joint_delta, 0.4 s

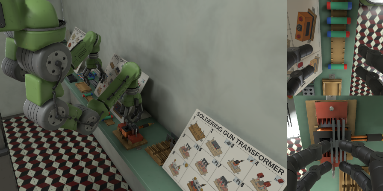R joints -23 -6 47 75 115 153 137, 470 -39 117, 4 0 -100, 100 1 4, 11, tips 18 -13 147, 18 13 147, -18 13 146, -18 -13 147. L joints 25 -15 67 66 107 163 81, 442 369 154, 0 0 -100, -100 1 0, 66, tips 18 41 146, 18 -41 146, -18 -41 146, -18 41 147. Torso joints 747. Base. Camera -44 -915 787, 49 74 -47, 85 -52 6

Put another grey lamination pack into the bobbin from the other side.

R581499521509461462431499t500500500i500499500r500500500 L500501500500500500500501t500500500i500499500m500500500r500500500
